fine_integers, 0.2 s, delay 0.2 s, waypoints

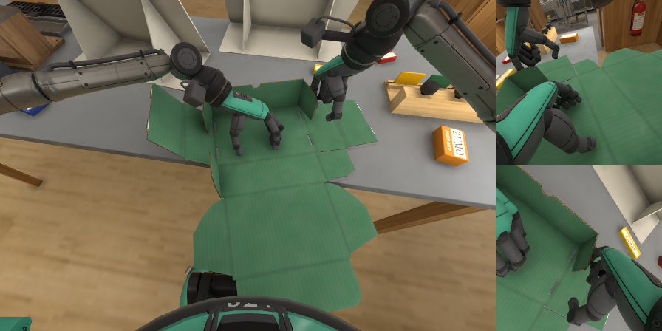R 500 -171 59, -37 -6 -93, 91 14 -38, 37, tips 14 12 112, 15 83 113, 6 44 74, -10 41 66, -21 39 60. L 431 -21 21, -37 -15 -92, -17 98 -9, 68, tips 16 -5 124, 21 -88 126, 4 -88 125, -12 -88 121, -27 -91 109. Base. Head 0 47. Camera 187 0 393, 46 0 -89, 0 -100 0
50022,-17114,5887,-18571,-21761,4301,3653,1448,1168,11222,1473,8277,11319,640,4366,7422,-980,4060,6607,-2107,3873,5982,43145,-2055,2069,2159,-27345,1719,6798,1644,-494,12406,2078,-8753,12552,394,-8832,12528,-1193,-8798,12149,-2747,-9067,10861,0,0,0,11,8188

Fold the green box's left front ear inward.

49687,-13564,5398,-19120,-22396,3110,3675,1494,1075,11242,1497,8162,11272,640,4368,7433,-991,4071,6541,-2119,3918,5939,43013,-1925,432,2199,-27224,1695,6624,751,-694,12401,2083,-8824,12552,390,-8802,12525,-1729,-9098,12249,-2732,-9095,10915,0,-2,3,29,8180
